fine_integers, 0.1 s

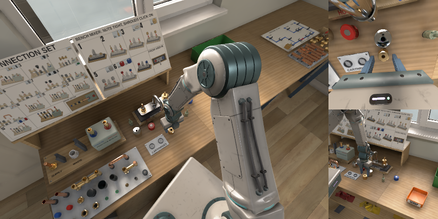R 265 397 42, 0 1 -100, 94 -35 0, 52. Base. Head 41 58. Camera -25 196 798, 40 35 -85, 66 -75 0
26537,39709,4193,-25814,-17832,-47,5181,0,0,0,7181,10116

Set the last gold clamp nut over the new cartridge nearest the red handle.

26607,39633,2188,-25838,-17805,-41,5181,3,0,-2,7164,10114
